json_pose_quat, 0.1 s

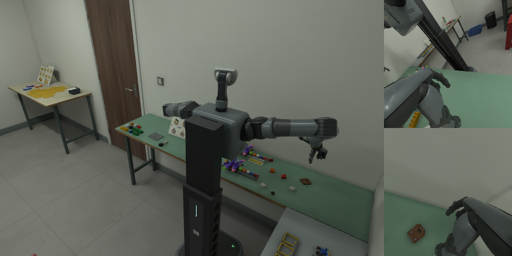R 497 -458 1002, -1 1 -100, 90 -43 -1, 46, tips 17 4 123, 27 89 124, 6 44 75, -13 40 67. L 396 521 923, -1 -1 -100, 58 81 -2, 46, tips 17 -4 122, 27 -89 124, 6 -44 75, -13 -41 67. Base. Camera -981 -602 1889, 70 55 -46, 61 -79 0
{"right": {"position": [0.497, -0.458, 1.002], "rotation": [0.004, -0.845, -0.535, 0.001], "gripper": 0.046, "thumb": [0.017, 0.004, 0.123], "index": [0.027, 0.089, 0.124], "middle": [0.006, 0.044, 0.075], "ring": [-0.013, 0.040, 0.067]}, "left": {"position": [0.396, 0.521, 0.923], "rotation": [0.005, -0.306, -0.952, 0.009], "gripper": 0.046, "thumb": [0.017, -0.004, 0.122], "index": [0.027, -0.089, 0.124], "middle": [0.006, -0.044, 0.075], "ring": [-0.013, -0.041, 0.067]}, "base": [0.000, 0.000, 0.000]}

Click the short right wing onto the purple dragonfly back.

{"done": true}
